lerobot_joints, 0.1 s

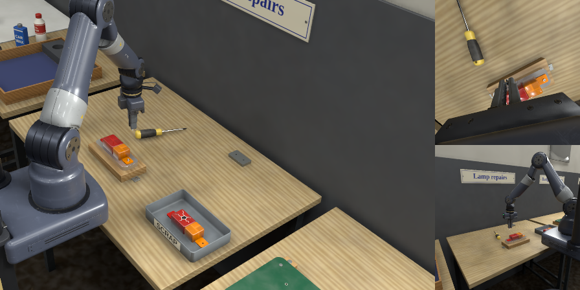R joints -30 43 93 0 43 -137, 439 224 126, 1 1 -100, -21 -98 -1, 8. Torso joints 589. Base. Camera -383 -1091 1136, 56 60 -57, 76 -64 8
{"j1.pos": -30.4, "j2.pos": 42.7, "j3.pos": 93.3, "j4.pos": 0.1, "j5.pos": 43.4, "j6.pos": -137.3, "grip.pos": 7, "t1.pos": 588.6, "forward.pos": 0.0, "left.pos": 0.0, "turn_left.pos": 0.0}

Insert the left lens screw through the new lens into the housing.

{"j1.pos": -37.5, "j2.pos": 41.2, "j3.pos": 95.9, "j4.pos": 0.3, "j5.pos": 42.3, "j6.pos": -154.4, "grip.pos": 0, "t1.pos": 588.5, "forward.pos": -0.2, "left.pos": -0.2, "turn_left.pos": 0.0}
